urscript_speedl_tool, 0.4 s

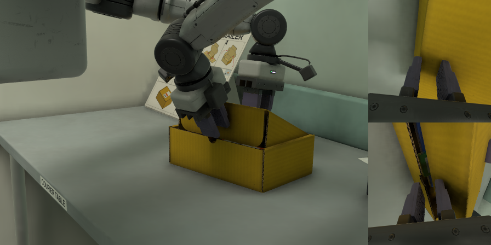R 57 230 968, 36 87 35, 62 -50 60, 20. L 149 231 1086, -13 98 -13, -71 -18 -69, 26. Base. Camera 336, 0 23 97, 100 0 0

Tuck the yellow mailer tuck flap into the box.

speedl(in_tool([-0.001, -0.024, 0.003, 0.00, 0.01, 0.00]), a=5) # right
rq_move(200) # right
speedl(in_tool([0.000, 0.003, 0.031, 0.00, 0.00, 0.00]), a=5) # left
rq_move(184) # left
set_base([0.000, 0.000, 0.000])
